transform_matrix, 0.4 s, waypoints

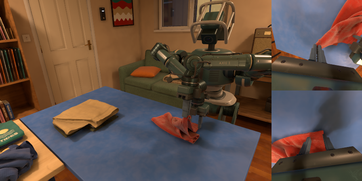R 391 76 796, 1 -1 -100, -1 100 -1, 40. L 559 100 945, 22 2 -98, -98 1 -22, 4. Base. Camera 1146 369 1311, -68 -63 -37, -66 75 -6
right matrix: -1.000 -0.010 0.008 0.391 -0.010 1.000 -0.007 0.076 -0.008 -0.007 -1.000 0.796; gripper: 0.040
left matrix: -0.002 -0.976 0.216 0.559 -1.000 0.006 0.021 0.100 -0.021 -0.216 -0.976 0.945; gripper: 0.004
base: 0.000 0.000 0.000

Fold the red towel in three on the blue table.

right matrix: -1.000 -0.011 0.007 0.391 -0.011 1.000 -0.007 0.076 -0.007 -0.008 -1.000 0.791; gripper: 0.034
left matrix: -0.002 -0.977 0.215 0.560 -1.000 0.006 0.021 0.100 -0.021 -0.215 -0.976 0.945; gripper: 0.006
